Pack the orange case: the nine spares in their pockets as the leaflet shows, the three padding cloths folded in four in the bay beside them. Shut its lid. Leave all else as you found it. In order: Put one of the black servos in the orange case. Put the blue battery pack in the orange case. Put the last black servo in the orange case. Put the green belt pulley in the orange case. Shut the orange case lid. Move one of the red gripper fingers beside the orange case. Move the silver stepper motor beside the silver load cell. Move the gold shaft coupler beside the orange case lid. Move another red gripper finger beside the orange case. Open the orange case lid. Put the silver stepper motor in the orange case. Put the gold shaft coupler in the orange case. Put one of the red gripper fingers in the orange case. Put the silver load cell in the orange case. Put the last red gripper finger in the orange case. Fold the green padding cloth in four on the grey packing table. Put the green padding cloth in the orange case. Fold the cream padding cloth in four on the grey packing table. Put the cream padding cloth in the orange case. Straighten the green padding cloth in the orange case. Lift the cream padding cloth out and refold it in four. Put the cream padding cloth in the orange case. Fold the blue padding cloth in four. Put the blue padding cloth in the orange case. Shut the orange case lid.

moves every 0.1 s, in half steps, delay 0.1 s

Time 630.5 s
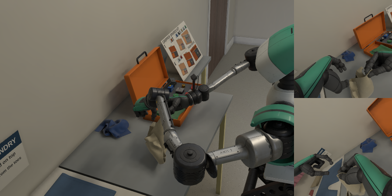C531 R505704559449515415416515553000t514540625i524549625m506550626r490543556l478542551e622675625 L487697544513596526577507437037t515478624i524428625m506426625r490460562l479461557e519666434

R503478501522492497500e485426499 L491510480505494490500i500497500r500500502l500500502
R505472502523490499500e488414496 L489504474505496490500r500500502
R507462508525490498500e496400493 L486496467507494489500r500500502
R512452511528490495500 L486492458509494489500r500500502
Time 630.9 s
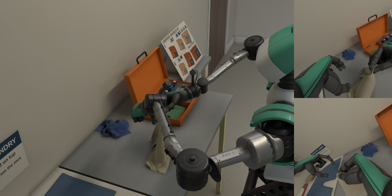C531 R506700559455528415413509549000t514540625i524549625m506550626r490543556l478542551e619661626 L485699539518593531580505440047t515484624i524422626m506422626r490459564l478461559e520668430

R513446513530492494500 L484490453510494486500
R513438513530492494500 L481484451513494487500
R512454511521492495500 L487488462509496490500
R506474506 L494494481
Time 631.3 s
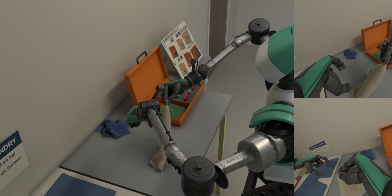C531 R508690562461546420411503545000t514540625i524549625m506550626r490543556l478542551e620639621 L481696531524589539583502444047t515484624i524422625m506422626r490459566l479461559e523669422

Re496478489 L499498496
hold
hold
Re495486491 Li500501500m500501500
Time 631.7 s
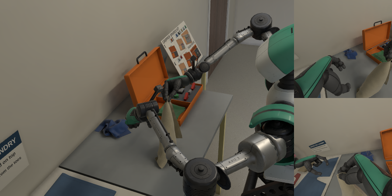C531 R509688563463548420410503544000t514540625i524549625m506550626r490543556l478542551e621632619 L481696529525588540583502444047t515484624i524422625m506422626r490459566l479461559e525669420

R502492499504500499500 L500500494501498497500t500498500
R503480501509498497500 L497498484505496496500t500492499i499504499m500504499r500500499l500500499
R505470502511496496500 L495498474508496493500t500498500i500501500m500502500r500501500l500501500
R508468504513496495500 L495498472508496493500t500493499i500504499m500504499r500500499l500500499
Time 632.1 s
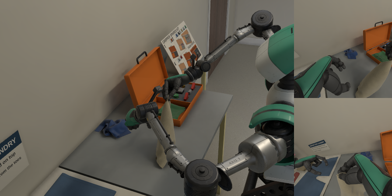C531 R509686563464551422410503543000t514540625i524549625m506550626r490543556l478542551e621628616 L480696527526587542584501445041t515480624i523425625m506424625r490459565l478461559e525669419

R507462508516498497500e521484495 L495502466512494492500t500502500i500500501m500500501r500500501l500500501
R506452511521500493500e525500506 L495506455518492490500
R505440513525502492500e525512512 L496512444523490486500
R505432513526500491500e520508508 L499516441526490485500t500502501
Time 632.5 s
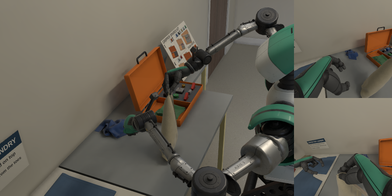C531 R510678565467562428409502542000t514540625i524548625m506550626r490543556l478542551e625625616 L479696520530581551586501449041t515480624i523425626m506425626r490460566l478461560e529670412

R507442508524498490500e510504503 L498518444525490485500
R507446508520498491500e503502501 L497514448521490488500m500500499
R504458507516500492500e498502501 L497510461518492490500
R502470506511500494500e496502501 L499508473513494494500
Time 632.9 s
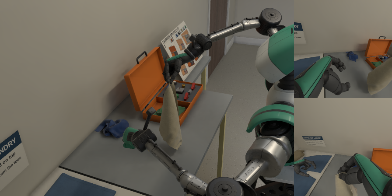C531 R512667568472574439409501542000t514540625i524548625m506550626r490543556l478542551e628626617 L479699509532568566590500456042t515482625i523425626m506425625r490460566l478461560e538670402

R501484502507500496500e496502501 L499504485507498496500
hold
hold
hold
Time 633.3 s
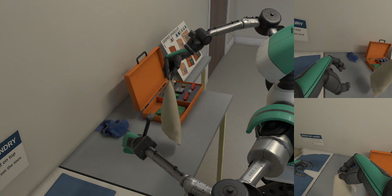C531 R512664568474577442409502542000t514540625i524548625m506550626r490543556l478542551e627626617 L479700507533564569590500457042t515482625i523425626m506425625r490460566l478461560e541670399

hold
hold
hold
hold
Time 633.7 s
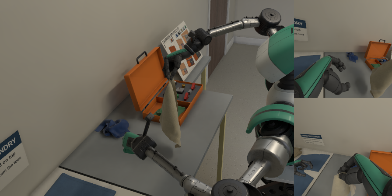C531 R512665568474577442409502542000t514540625i524548625m506550626r490543556l478542551e627626617 L479700507533564569590500457042t515482625i523425626m506425625r490460566l478461560e541670399

R499500498
hold
hold
hold
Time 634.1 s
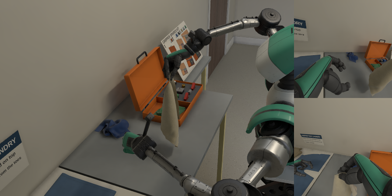C531 R512665568474577442409502542000t514540625i524548625m506550626r490543556l478542551e627626617 L479700507533565569590500457042t515482625i523425626m506425625r490460566l478461560e541670399

hold
hold
hold
hold
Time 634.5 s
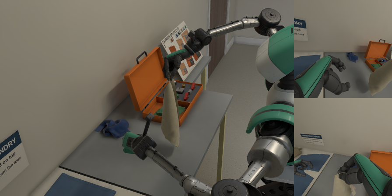C531 R512665568474577442409502542000t514540625i524548625m506550626r490543556l478542551e627626617 L479700507533565569590500457042t515482625i523425626m506425625r490460566l478461560e541670399

hold
hold
hold
hold
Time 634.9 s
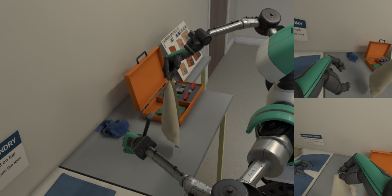C531 R512665568474577442409502542000t514540625i524548625m506550626r490543556l478542551e627626617 L479700507533565569590500457042t515482625i523425626m506425625r490460566l478461560e541670399

hold
hold
hold
hold
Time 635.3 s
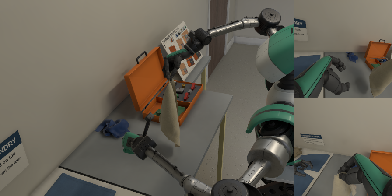C531 R512665568474577442409502542000t514540625i524548625m506550626r490543556l478542551e627626617 L479700507533565569590500457042t515482625i523425626m506425625r490460566l478461560e541670399

hold
hold
hold
hold
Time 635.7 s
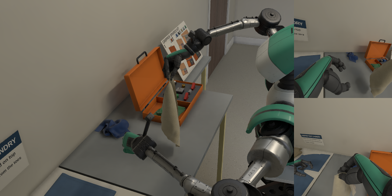C531 R512665568474577442409502542000t514540625i524548625m506550626r490543556l478542551e627626617 L479700507533565569590500457042t515482625i523425626m506425625r490460566l478461560e541670399

hold
hold
hold
hold
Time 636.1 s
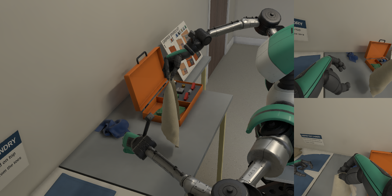C531 R512665568474577442409502542000t514540625i524548625m506550626r490543556l478542551e627626617 L479700507533565569590500457042t515482625i523425626m506425625r490460566l478461560e541670399

hold
hold
hold
hold
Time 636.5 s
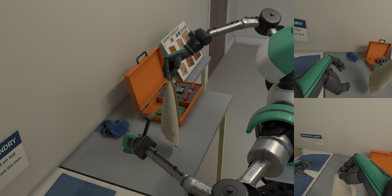C531 R512665568474577442409502542000t514540625i524548625m506550626r490543556l478542551e627626617 L479700507533565569590500457042t515482625i523425626m506425625r490460566l478461560e541670399

hold
hold
hold
hold
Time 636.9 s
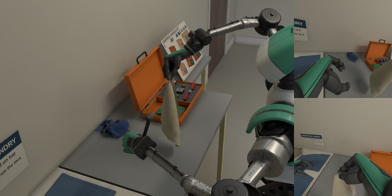C531 R512665568474577442409502542000t514540625i524548625m506550626r490543556l478542551e627626617 L479700507533565569590500457042t515482625i523425626m506425625r490460566l478461560e541670399

hold
hold
hold
hold
hold
